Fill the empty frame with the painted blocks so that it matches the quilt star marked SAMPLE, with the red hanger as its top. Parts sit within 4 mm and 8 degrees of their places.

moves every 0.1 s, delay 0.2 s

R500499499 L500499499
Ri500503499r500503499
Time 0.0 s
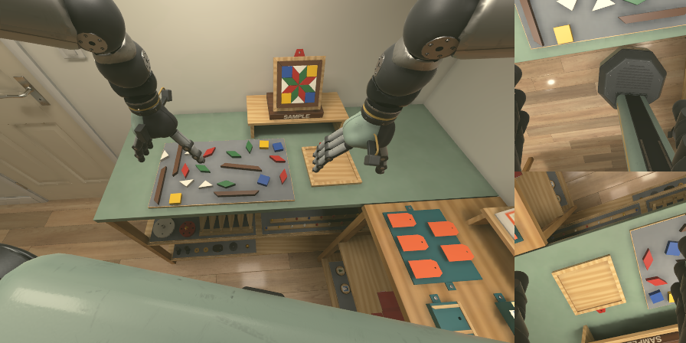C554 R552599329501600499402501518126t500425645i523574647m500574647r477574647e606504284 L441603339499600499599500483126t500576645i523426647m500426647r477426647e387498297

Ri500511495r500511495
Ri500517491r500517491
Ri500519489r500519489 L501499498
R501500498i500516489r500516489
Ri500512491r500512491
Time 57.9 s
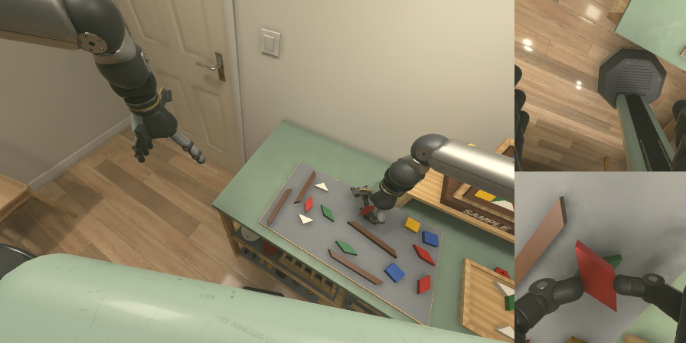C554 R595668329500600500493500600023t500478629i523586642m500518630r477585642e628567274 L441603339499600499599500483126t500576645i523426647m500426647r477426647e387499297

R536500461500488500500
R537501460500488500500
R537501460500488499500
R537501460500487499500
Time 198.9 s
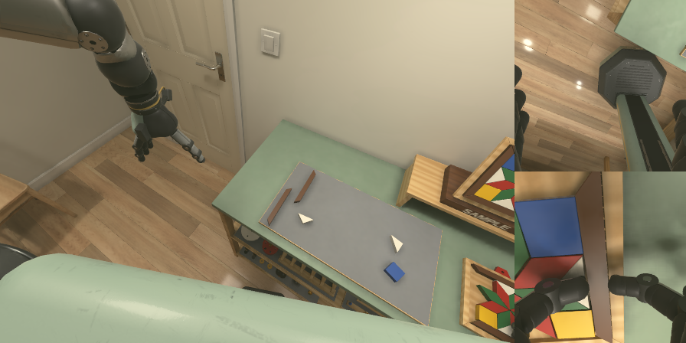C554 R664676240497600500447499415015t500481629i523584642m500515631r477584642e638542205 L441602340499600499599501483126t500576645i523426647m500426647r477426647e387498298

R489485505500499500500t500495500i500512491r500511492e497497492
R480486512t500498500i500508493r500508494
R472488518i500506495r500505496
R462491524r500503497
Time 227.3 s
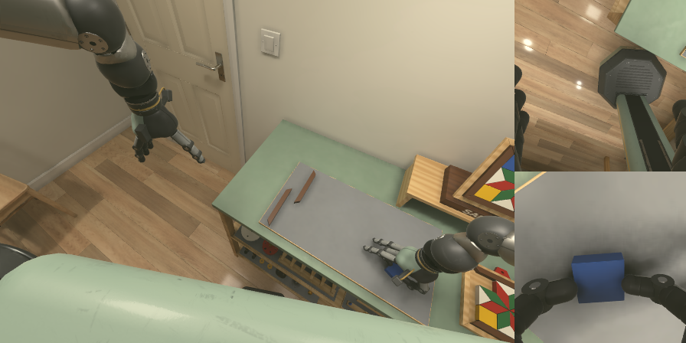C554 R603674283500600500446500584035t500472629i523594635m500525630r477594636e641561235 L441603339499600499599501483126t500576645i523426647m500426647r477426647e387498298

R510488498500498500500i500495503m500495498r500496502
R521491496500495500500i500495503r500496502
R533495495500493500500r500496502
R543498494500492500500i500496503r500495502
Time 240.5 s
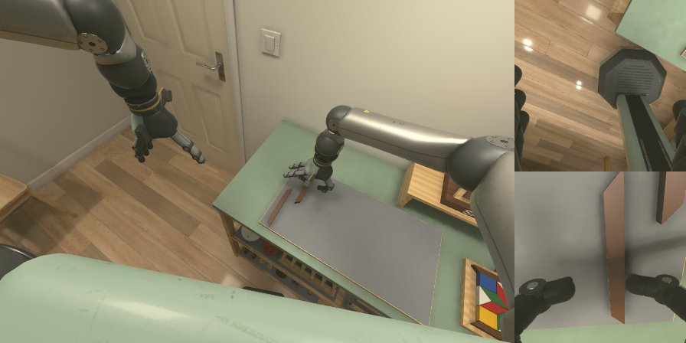C555 R548668357500600500416500555040t500470629i523602629m500528630r477602630e593569305 L441603339499600499599500483126t500576645i523426647m500426647r477426647e388498297

hold
hold
hold
hold
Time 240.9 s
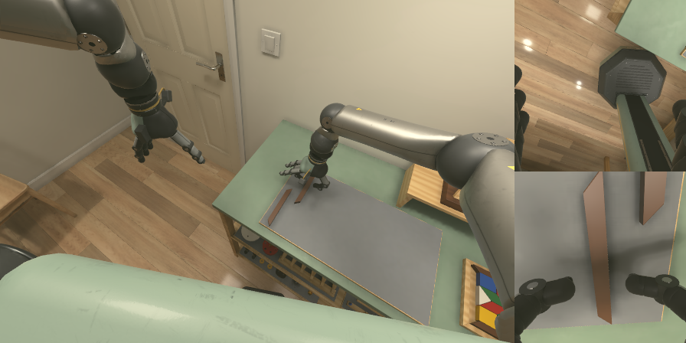C555 R545669359500600500416500555040t500470629i523602629m500528630r477602630e589570307 L441603339499600499599500483126t500576645i523426647m500426647r477426647e388498297

hold
hold
R502499498
hold
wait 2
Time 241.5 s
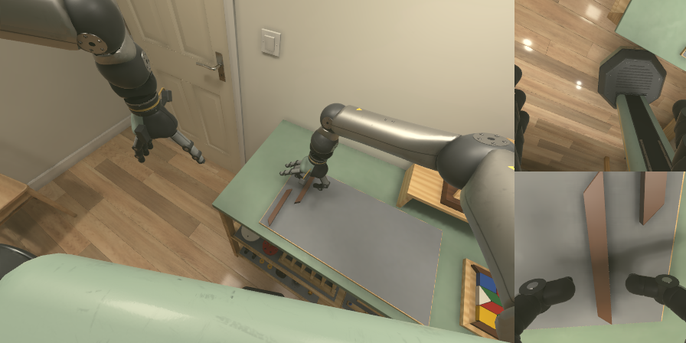C555 R546669359500600500416500555040t500470629i523602629m500528630r477602630e590570307 L441603339500600499599500483126t500576645i523426647m500426647r477426647e388498297

R499507499t500504500m500497500
R498514499500501500500t500505500m500495500
R499516499t500505500
R500514499m500495500
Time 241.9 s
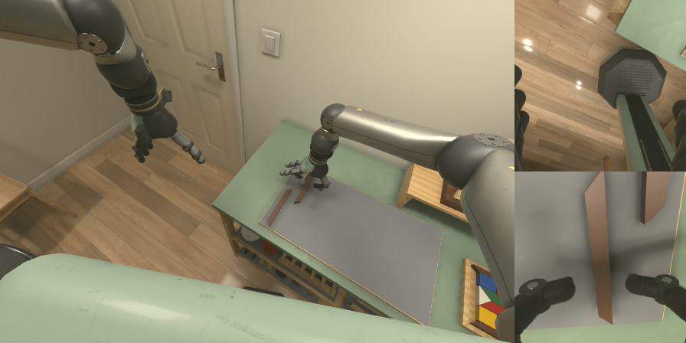C555 R546669359500600500416500555040t500471629i523602629m500528630r477602630e589570307 L441603339500600499599500483126t500576645i523426647m500426647r477426647e388498297

R501511499t500503500m500495500
R501506499
R500503499t500503499m500497500
Rt500503499
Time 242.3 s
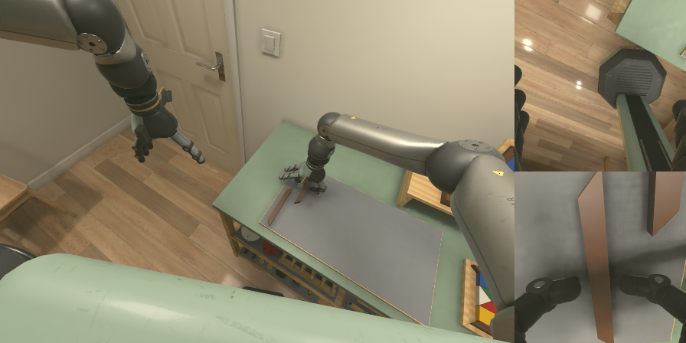C555 R545676359500600500417500556028t500476629i523602629m500521630r477602630e587574306 L441603339500600499599500483126t500576645i523426647m500426647r477426647e388498297

Rt500500499i500499500m500498499
Rt500502499i500496504m500495498r500495504
Rt500502500i500501499m500498500r500501499
Rt500504500m500496501
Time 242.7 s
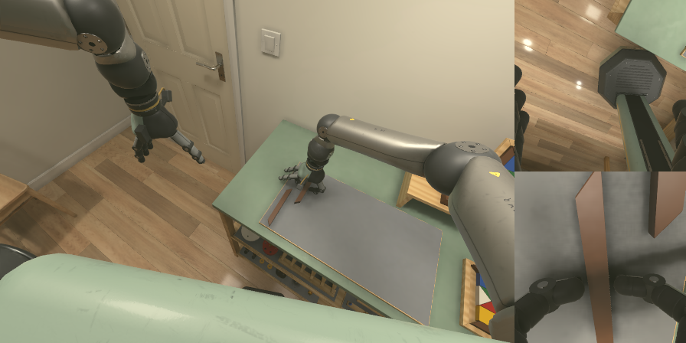C555 R545677359500600500417500556023t500478629i523602630m500518630r477602630e587574306 L441603339500600499599500483126t500576645i523426647m500426647r477426647e388498297

Rt500504501r500503498
Rt500504501m500496501
Rt500504500m500495500
Rt500504500m500495500
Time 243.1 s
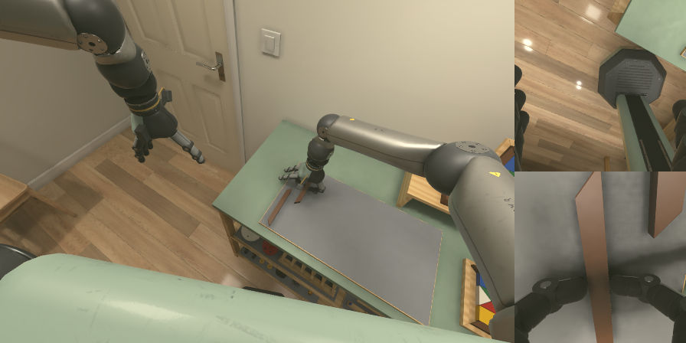C555 R545677359500600500417500555016t500481629i523602629m500514630r477603629e587574306 L441603339500600499599500483126t500576645i523426647m500426647r477426647e388498297

Rt500501498i500499501m500498498r500499501
Rt500502497i500495505m500495496r500496503
R501499498i500494505r500493506
R501495498t500504499i500494505m500495498r500494505
R501490499t500504499i500494505r500494505
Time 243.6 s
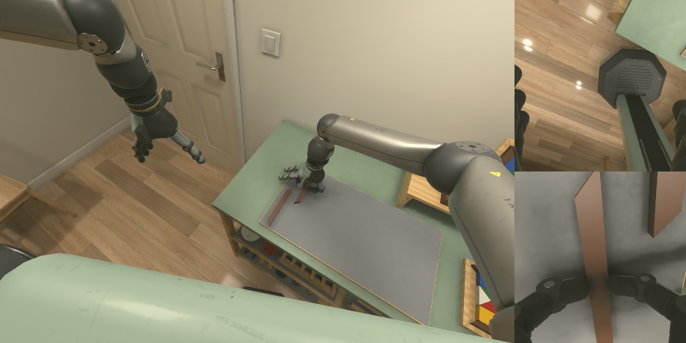C555 R545677359500600500417500556012t500483629i523602630m500512630r477602630e587574307 L441603339500600499599500483126t500576645i523426647m500426647r477426647e388498297

R501487499i500494505r500494505
R501485498i500493505r500494504
R504485496i500497502m500494497r500497502
R509487492
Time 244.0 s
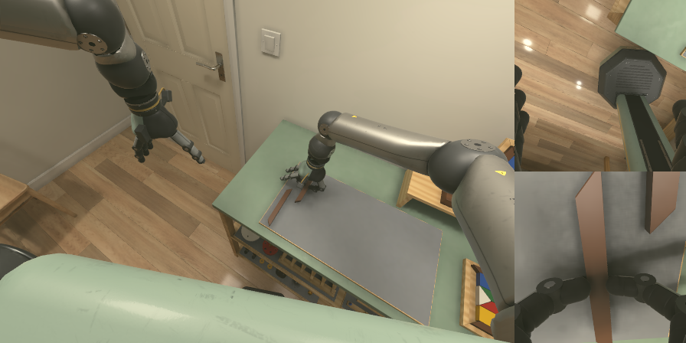C555 R545674359500600500417500555011t500483629i523594636m500512631r477594636e588573306 L441603339499600499599500483126t500576645i523426647m500426647r477426647e388498297

R518491485i500498501
R526494479
R534498472e536495480
R539500467i500497502
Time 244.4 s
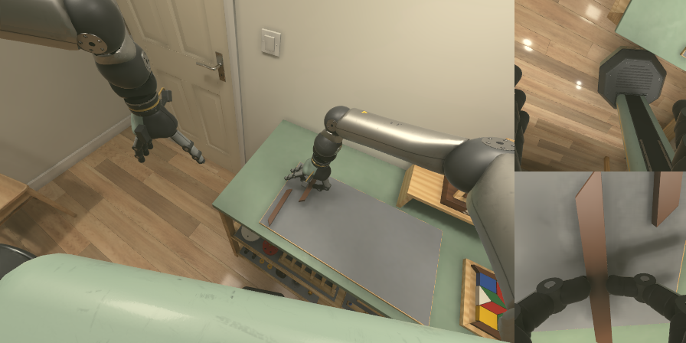C555 R549669355500600500417500555011t500483629i523590639m500512631r477588641e594570304 L441603339500600499599500483126t500576645i523426647m500426647r477426647e388498297

R541500466
R541500466
R540501466500499500500
R540501466
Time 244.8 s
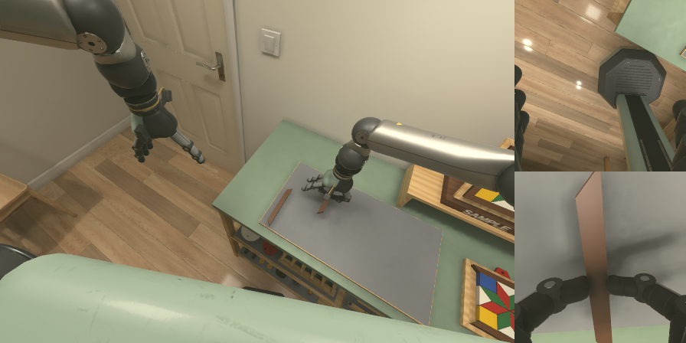C555 R564668343500600500417500556011t500483629i523587641m500512631r477588641e611568293 L441603339500600499599500483126t500576645i523426647m500426647r477426647e387498297

R540501466
R540500467499500500500e526492465
R540500467e524490464
R540500467
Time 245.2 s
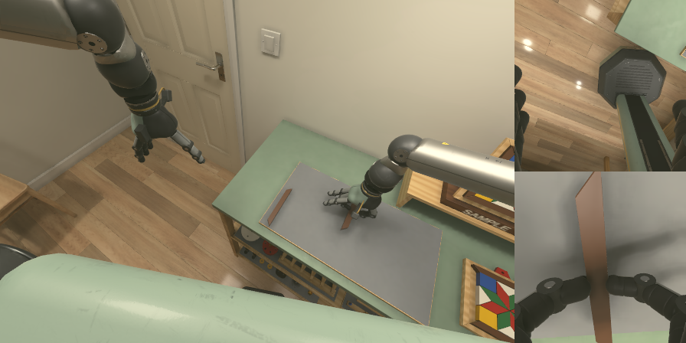C555 R582669328500600500416500555011t500483629i523586642m500512631r477588641e625567278 L441603339500600499599500483126t500576645i523426647m500426647r477426647e387498297

R541501465
R540501466
R540500466
R540500467
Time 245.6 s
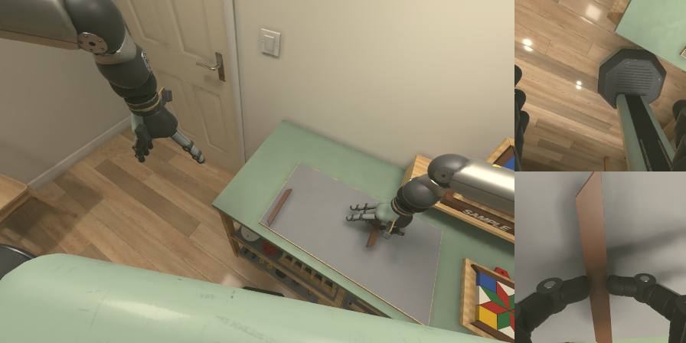C554 R599669314500600500416500555011t500483629i523586642m500512631r477588641e635563260 L441603339499600499599500483126t500576645i523426647m500426647r477426647e387498297

R541501466
R539501467500499499500
R539500467
R540500467
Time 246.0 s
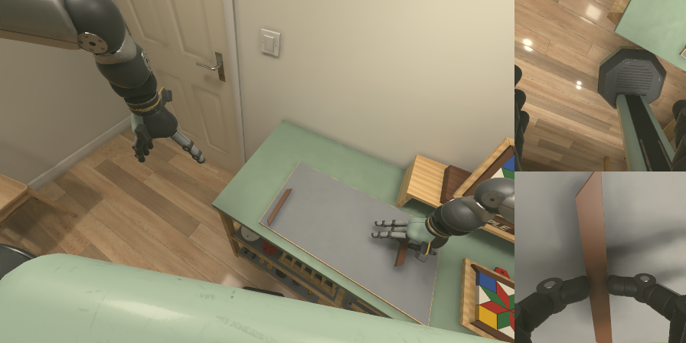C554 R617670300499600500416500555011t500483629i523586642m500512631r477588641e641560242 L441603339499600499599500483126t500576645i523426647m500426647r477426647e387498298

R540500467
R539500466
R539500467
R539500467
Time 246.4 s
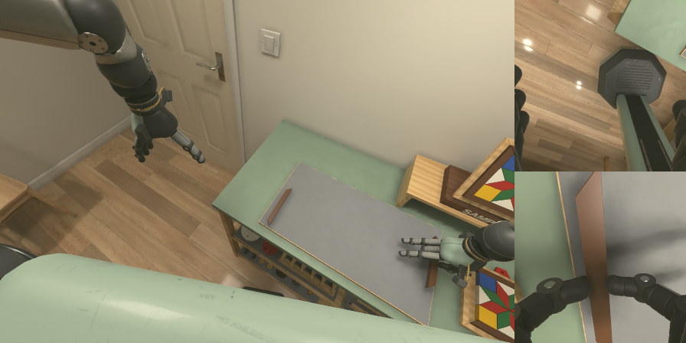C554 R634671286500600500416500554011t500483629i523586642m500512631r477588641e642556226 L441603339499600499599500483126t500576645i523426647m500426647r477426647e387498298

R534500471
R527499477
R519499483
R511499489
